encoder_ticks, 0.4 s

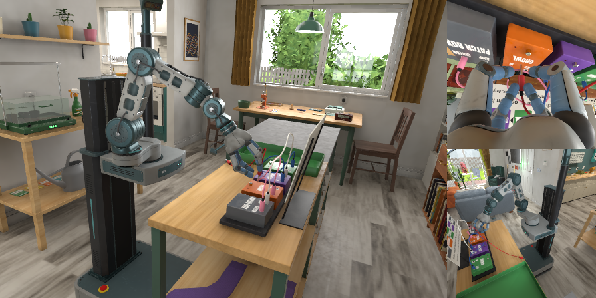R joints 72 -91 10 116 3 15 -48, 587 -18 140, 61 15 -78, 29 87 39, 33, tips 0 -32 157, 32 0 157, 0 19 157, -19 0 157. Torso joints 570. Base. Camera 899 -949 517, -41 86 -31, 89 45 6
2872,1011,2161,3372,2088,2215,1500,33,0,-32,157,32,0,157,0,19,157,-19,0,157,570,0,0,2048

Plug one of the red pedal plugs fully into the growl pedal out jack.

2850,1013,2280,3278,2101,2123,1585,18,0,-32,157,33,0,157,0,6,150,-6,0,150,570,0,0,2048
